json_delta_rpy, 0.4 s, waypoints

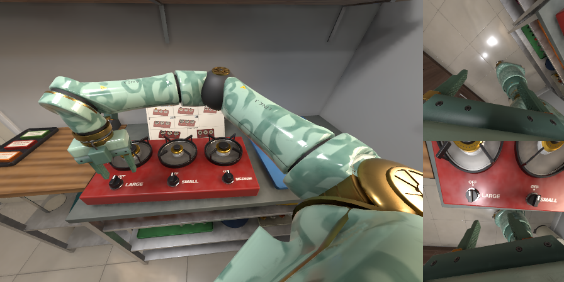R 499 -22 191, 1 1 -100, -34 -94 -1, 60. L 357 354 283, 0 0 -100, 0 -100 0, 110. Base. Head -41 40. Camera 133 -56 517, 58 -50 -64, -65 -76 0

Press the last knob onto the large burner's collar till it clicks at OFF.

{"right": {"position": {"x": -22.0, "y": -10.9, "z": 9.8}, "rotation": {"roll": -0.4, "pitch": 0.4, "yaw": 3.5}}, "left": {"position": {"x": 0.1, "y": 0.3, "z": -0.1}, "rotation": {"roll": 0.1, "pitch": -0.1, "yaw": 0.0}}, "base": {"forward": 0.1, "left": 0.1, "turn_left": 0.0}}
